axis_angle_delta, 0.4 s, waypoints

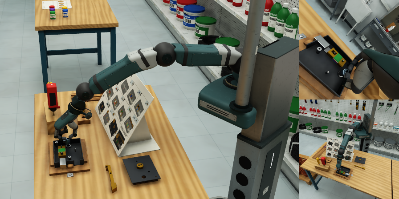R 493 609 52, -2 -14 -99, 52 85 -13, 3, tips 17 32 108, 19 56 108, 6 45 63. Base. Camera -753 1470 1080, 59 -65 -48, -73 -69 3

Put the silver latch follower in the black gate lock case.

position: 0.0 -0.1 -0.4; rotation: -0.24 0.62 -0.74 10.4; gripper: 0.0; thumb: -0.1 0.9 -0.7; index: 0.3 -1.2 -0.7; middle: 0.0 0.0 0.0
base: 0.0 0.0 0.1
